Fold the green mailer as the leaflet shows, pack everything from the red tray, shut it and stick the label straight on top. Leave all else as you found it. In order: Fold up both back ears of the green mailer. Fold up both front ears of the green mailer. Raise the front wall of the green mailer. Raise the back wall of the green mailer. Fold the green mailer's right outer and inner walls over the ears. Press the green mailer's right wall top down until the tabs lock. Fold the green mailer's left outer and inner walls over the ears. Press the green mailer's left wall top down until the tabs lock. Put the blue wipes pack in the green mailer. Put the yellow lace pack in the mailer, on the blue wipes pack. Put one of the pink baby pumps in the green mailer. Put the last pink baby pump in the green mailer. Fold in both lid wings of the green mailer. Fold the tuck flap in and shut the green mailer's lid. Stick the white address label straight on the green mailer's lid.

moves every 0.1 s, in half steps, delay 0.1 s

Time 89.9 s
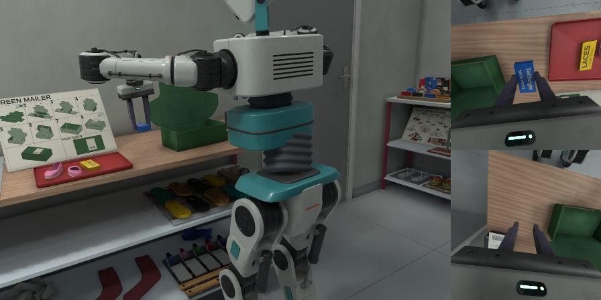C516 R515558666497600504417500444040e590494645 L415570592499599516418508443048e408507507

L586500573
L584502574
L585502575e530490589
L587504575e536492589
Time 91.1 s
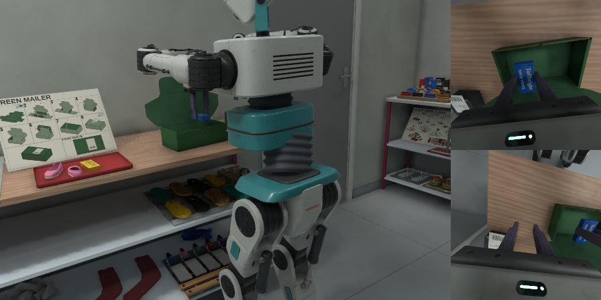C516 R515558666497600504417500444040e590494645 L471574639499599516419508442048e437506562

L507590512e511548511
L500574506e506538504
L499554503
L498538501
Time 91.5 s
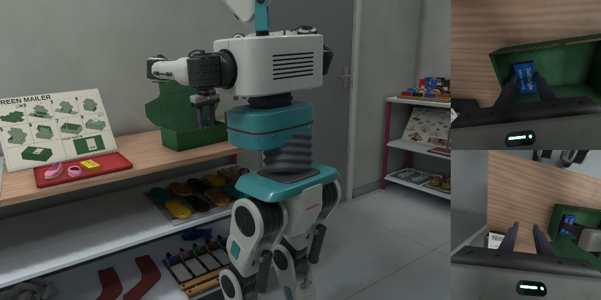C516 R515558666497600504417500444040e590493645 L475591643499599516419509442048e441515566

L500526500
L500516500500500500517
hold
hold
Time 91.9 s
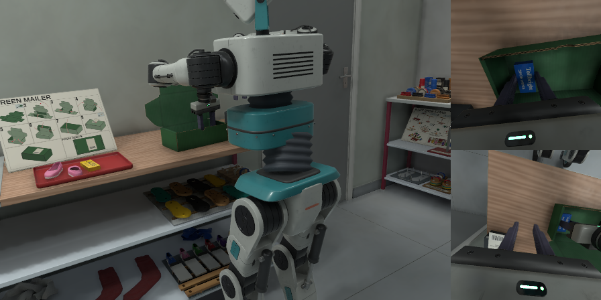C516 R515558666497600504417500444040e590493645 L475598643499599517419509442048e442519566

hold
hold
L500486500
L499466498
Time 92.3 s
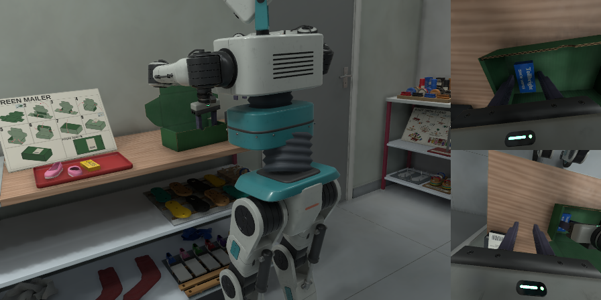C516 R515558666497600504417500444040e590493645 L475598643499599517419509442065e442519566

L500438496
L501414491
L497402482e482442483
L488406470
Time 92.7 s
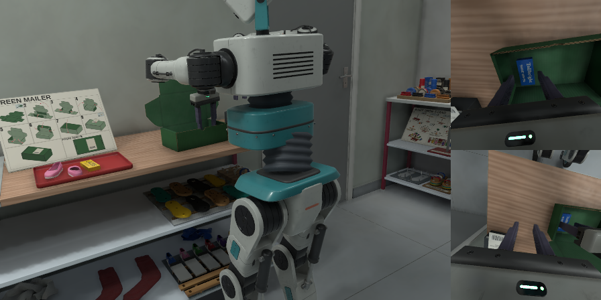C516 R515558666497600504417500444040e590493645 L475585642499599517419509442065e440513565

L461434453
L436468438
L420490431498500501500
L415496429e439492426
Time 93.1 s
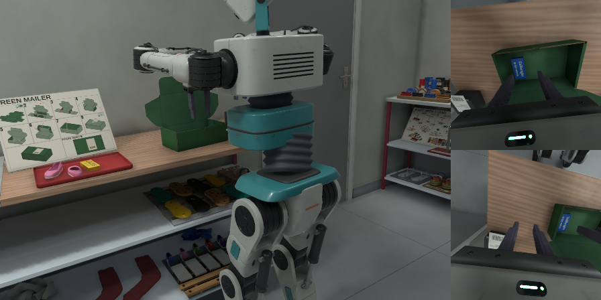C516 R515558666497600504417500444040e590493645 L467571633499598517419509442065e430505556

L417498428498498501500
L417500428
L417500430
L417500430496500502500
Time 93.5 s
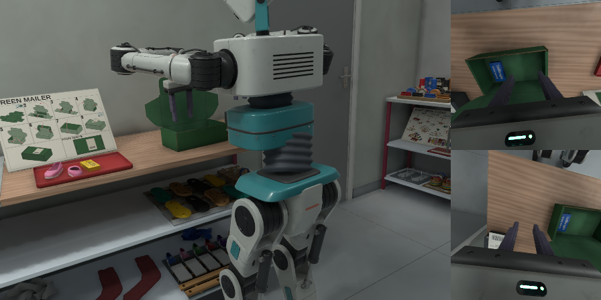C516 R515558666497600504417500444040e590494645 L449570617498599517419509442065e417504538

L417498430e470500417
L417498430e475498413
L415500431498498501500
L414502434498498501497
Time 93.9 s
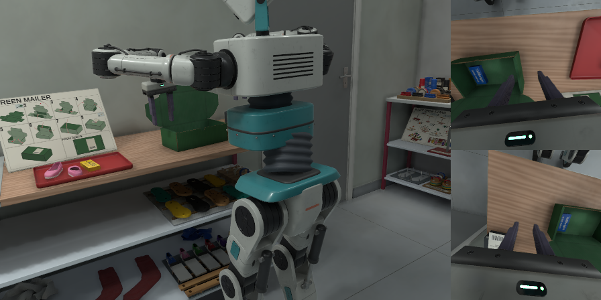C516 R515558666497600504417500444040e590494645 L430570602498599516419508442065e410505520

R500500500 L412506439497498503500
L408510440
L406512444497498503500
L404510446497496503497e501502450
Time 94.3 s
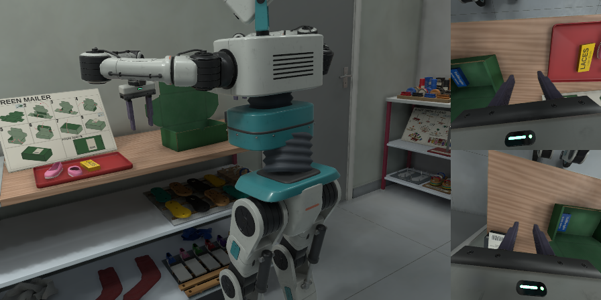C516 R515558666497600504417500444040e590494645 L411571589496599515420506441062e407508504

L406512446497496503500
L406510446
L406512444497498503500
L406512446498496505500
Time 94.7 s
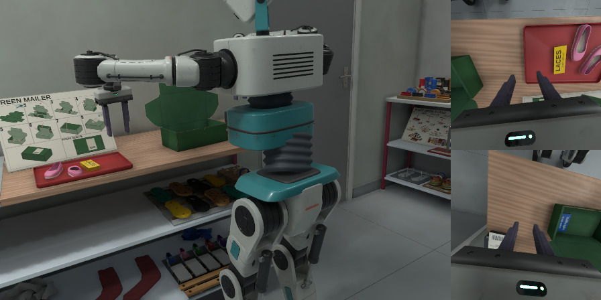C516 R515558666497600504417500444040e590493645 L390573577495599513421504439059e408509494

L410512448
L416510452497498503500
L438508465497498503500
L463504478e501496497
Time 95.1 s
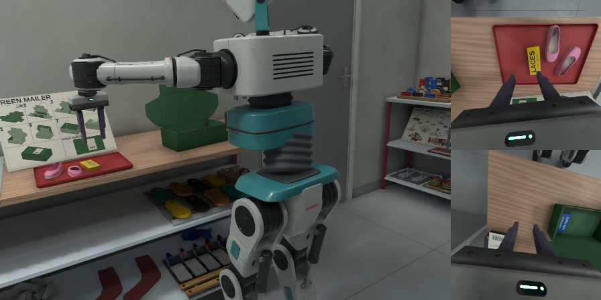C516 R515558666497600504417500444040e590493645 L370576566492599512422501438059e408511490

L483500490e501492497
hold
L498500501
hold
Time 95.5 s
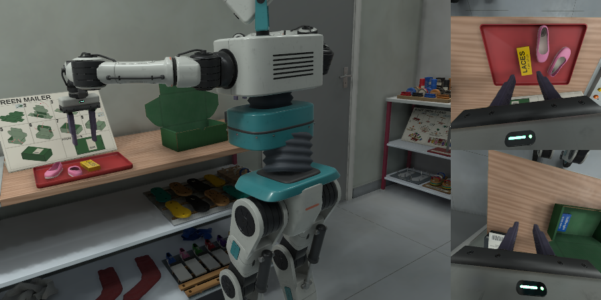C516 R515558666497600504417500444040e590493645 L365576563491599511422500437059e408510490

L500504500
L498514501
L497528503
L496550506
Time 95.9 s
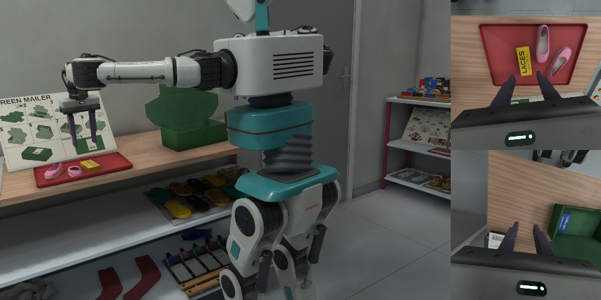C516 R515558666497600504417500444040e590493645 L365578563491599511422500437059e408511490

L496566506
L495562504500502500500
L496550502
L499542503
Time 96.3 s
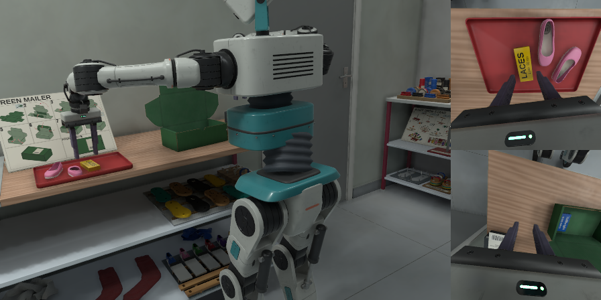C516 R515558666497600504417500444040e590493645 L364591564491599511422500438059e408514492

L499538503
L500528500
L500518500
hold
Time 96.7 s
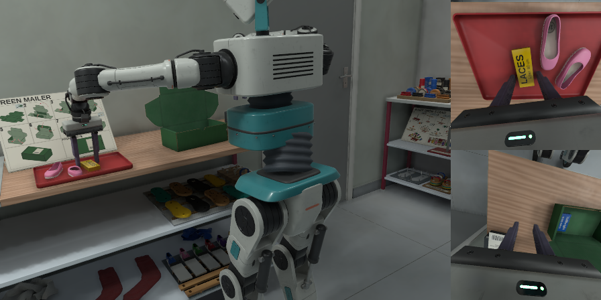C516 R515558666497600504417500444040e590493645 L364598564491599511422500438059e408517493

hold
L500500500500500500497
hold
L500500500
hold
L500498500500500500497
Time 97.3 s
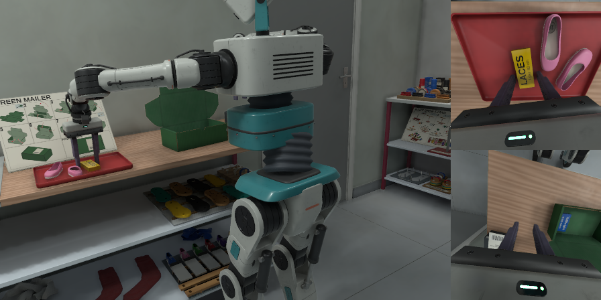C516 R515558666497600504417500444040e590493645 L364599564491599511422500438056e408517493

hold
L500500500500500500497
hold
L500500500500500500497
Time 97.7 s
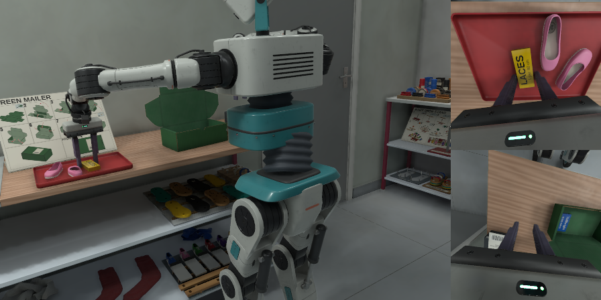C516 R515558666497600504417500444040e590493645 L364599564491599511422500438050e408517493

hold
L500500500500500500497
hold
L500500500500500500497
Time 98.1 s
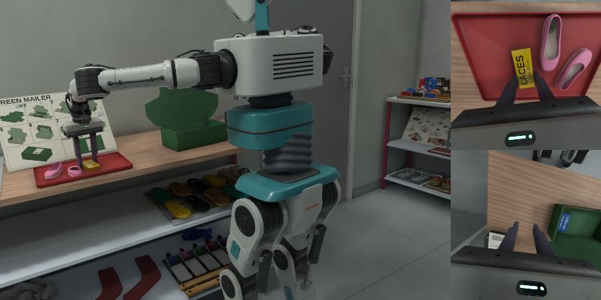C516 R515558666497600504417500444040e590493645 L364599564491599511422500438044e408517493

hold
L500500500500500500497
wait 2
L500494500
L500486500
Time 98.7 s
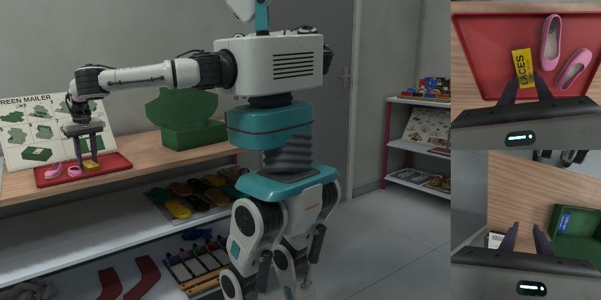C516 R515558666497600504417500444040e590493645 L364599564491599511422500438042e408517493

L500468500
L500452500
L500438500e500476494
L500432500
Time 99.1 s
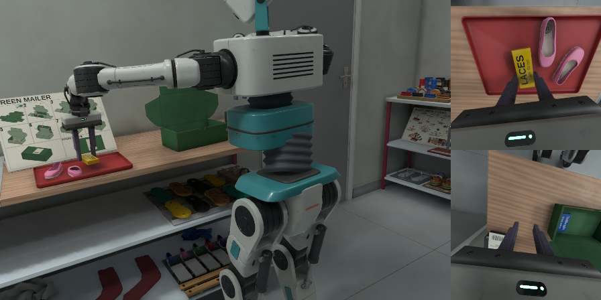C516 R515558666497600504417500444040e590493645 L364591564491599511422500438042e408516492

L500446500
L500466500
L500482500
hold
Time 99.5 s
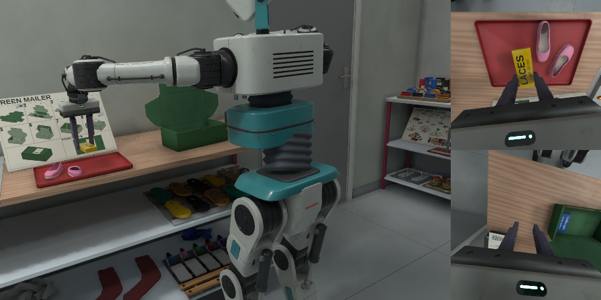C516 R515558666497600504417500444040e590493645 L364581564491599511422500438042e408512492

hold
hold
L512498508
L527496519
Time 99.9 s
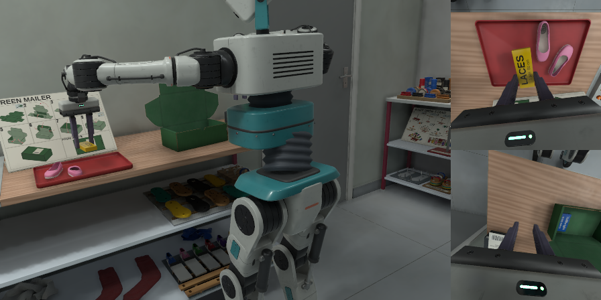C516 R515558666497600504417500444040e590493645 L364580564491599511422500438042e408512492

L549490536500502500500
L570484549
L582482557500504500500e499488520
L587482559e499484529
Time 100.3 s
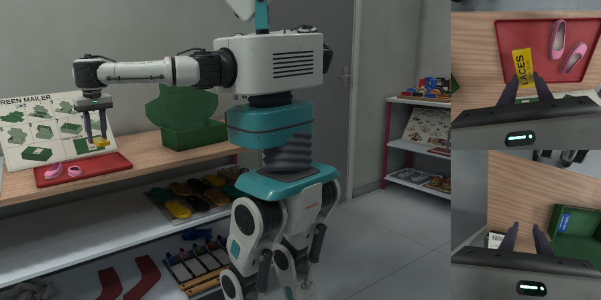C516 R515558666497600504417500444040e590493645 L376577573491599511421500439042e408511494

L590482560500502500500
L590482560500502500500
L587482559499504498500
L587482559499504498500
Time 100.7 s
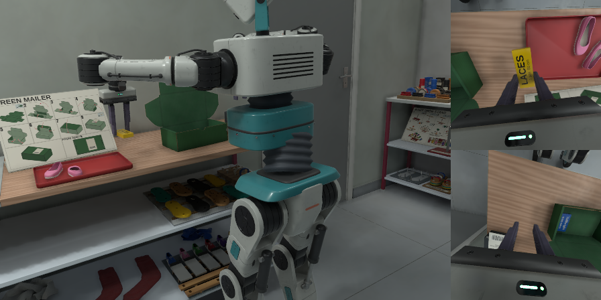C516 R515558666497600504417500444040e590493645 L396574585491599511420499440042e407509502

L588484561e506486562
L587486564502502499500e510484565
L586492566e514484572
L584498567
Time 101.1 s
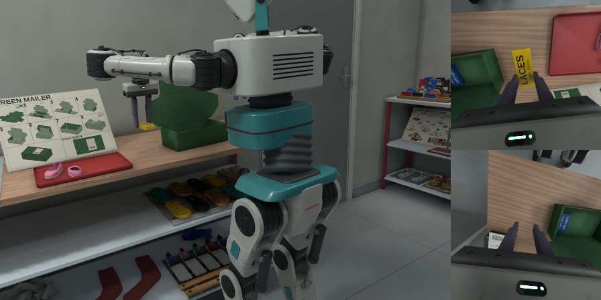C516 R515558666497600504417500444040e590493645 L415570599491599512419500442042e409506515

L583502570
L581502571500502500500
L581504571
L581504571e542496582
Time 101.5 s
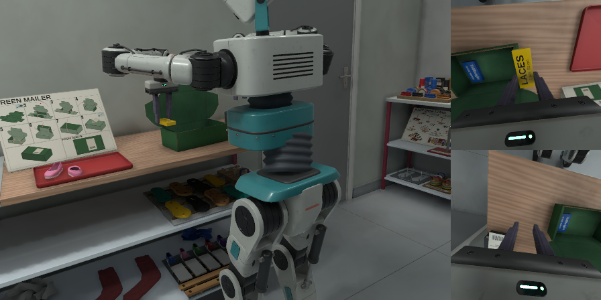C516 R515558666497600504417500444040e590493645 L433571614491599511418499442042e414504533

L581502571e551492581
L581502571
L581502571
L582502572502500499500
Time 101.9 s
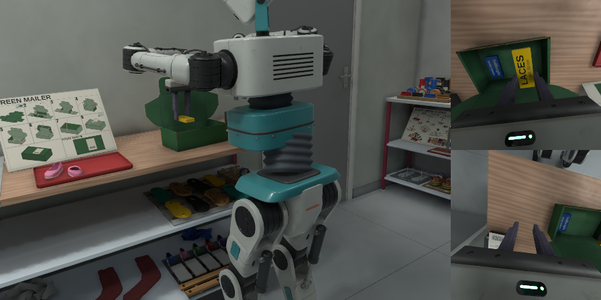C516 R515558666497600504417500444040e590494645 L451571629491599511418499442042e425504551

L581508571
L578516568e577508561
L557544554e565520549
L535572538e546536533
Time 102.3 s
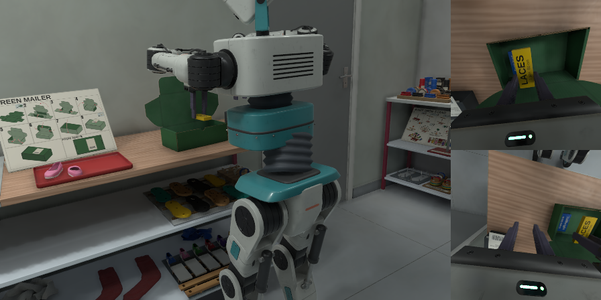C516 R515558666497600504417500444040e590494645 L468574644492599511418500442042e442506566

L517578521
L506564510
L500548504
L498536501
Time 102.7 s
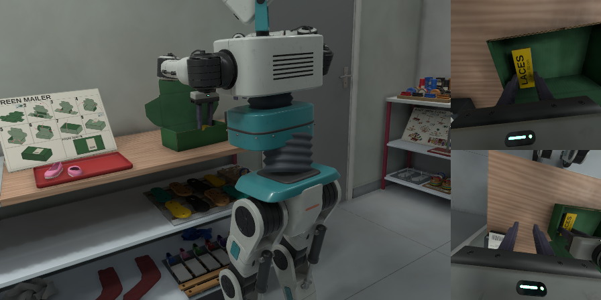C516 R515558666497600504417500444040e590494645 L472589648492599511418500442042e449514571

L500524500
L500514500500500500517
hold
hold
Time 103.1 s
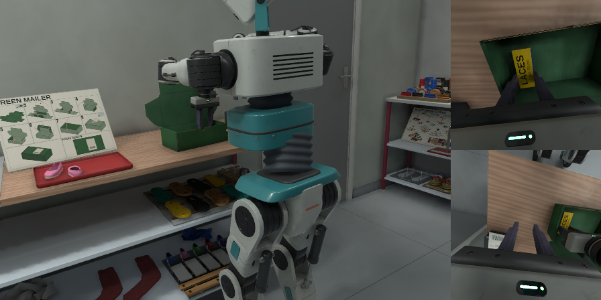C516 R515558666497600504417500444040e590494645 L471594648492599511418500442042e450517571

hold
hold
hold
L500498500
L500486500
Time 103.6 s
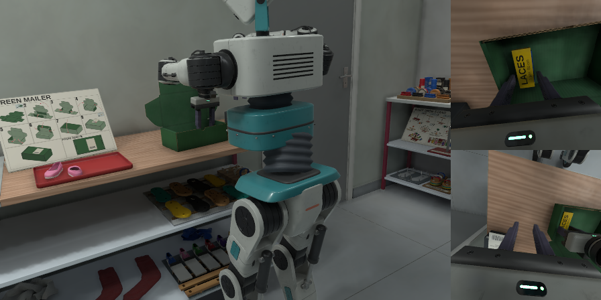C516 R515558666497600504417500444040e590494645 L472594648492599511418500442059e450517571

L499468498
L501438493
L500416485e483452490
L484414467e464446476
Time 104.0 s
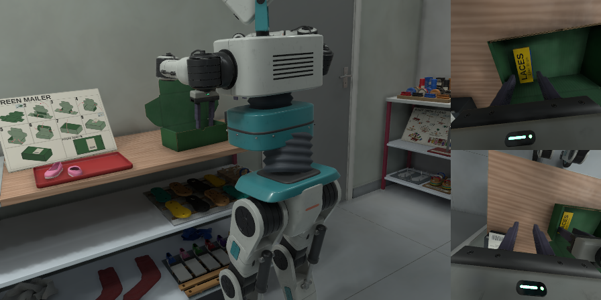C516 R515558666497600504417500444040e590494645 L472584647492599512418500442059e448513570

L466428449
L445458434
L429486427
L421498422e424494425
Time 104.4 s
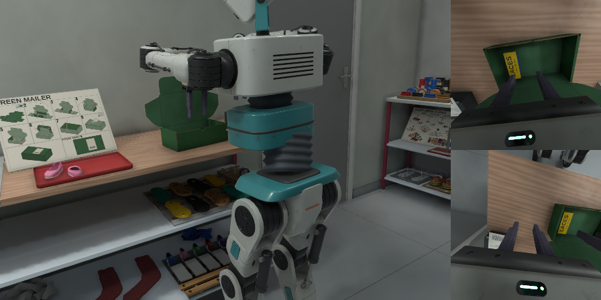C516 R515558666497600504417500444040e590494645 L463571635491599512418500442059e437504562

L422498422e431494420
L422498422e438496417
L421498424
L421498422
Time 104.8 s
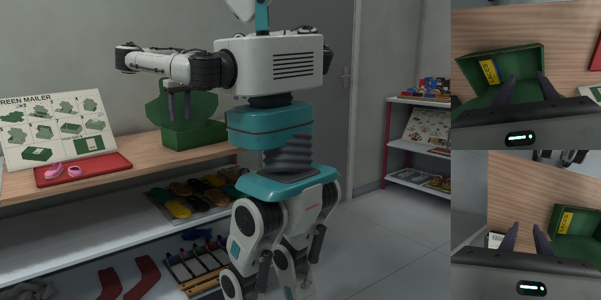C516 R515558666497600504417500444040e590493645 L445571619492599512418500442059e421503545

L422496422
L423496423
L423498423498500501508e474500409
L423502423
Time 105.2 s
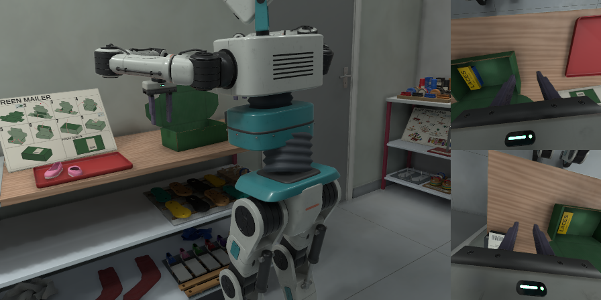C516 R515558666497600504417500444040e590494645 L428570602492599512418500442059e411505525

L423502423
L421506424
L421508424
L423510423e501506419
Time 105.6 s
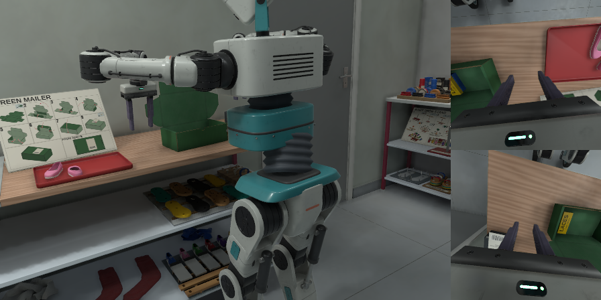C516 R515558666497600504417500444040e590494645 L411571585492599512418500442067e408507505

L423510423
L423508423500502500500
L423510423
L421508424
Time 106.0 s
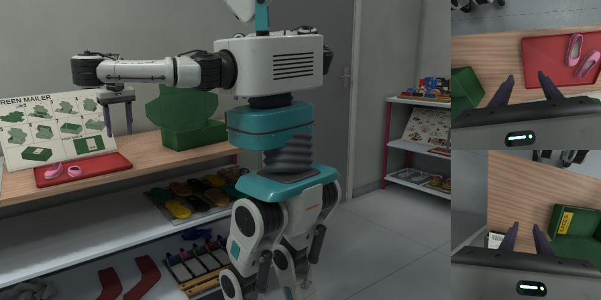C516 R515558666497600504417500444040e590494645 L394573569492599512418500443067e408509488

L421508424
L423510423
L423510423
L425508427
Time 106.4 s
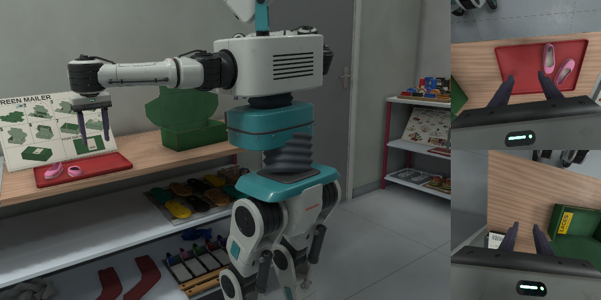C516 R515558666497600504417500444040e590494645 L377575552492599512418501443067e411512476

L431508433
L449506450
L467502468
L483500485
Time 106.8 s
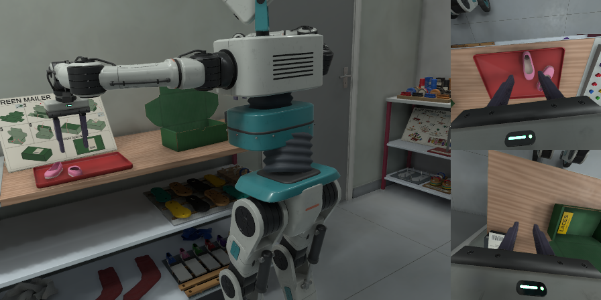C516 R515558666497600504417500444040e590494645 L364576540493599512418501443067e413513471

hold
hold
hold
L501514502
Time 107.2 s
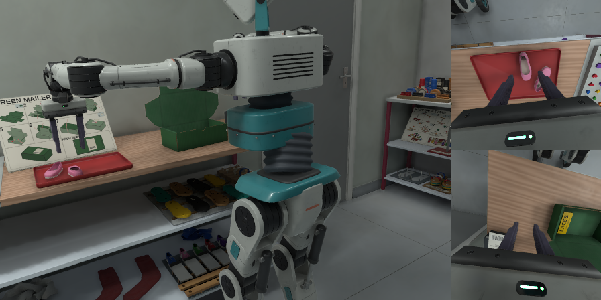C516 R515558666497600504417500444040e590494645 L363576538492599512418500443067e413513471

L499530503
L497552503
L494564507e495502509
L496562506498502501500e495502509
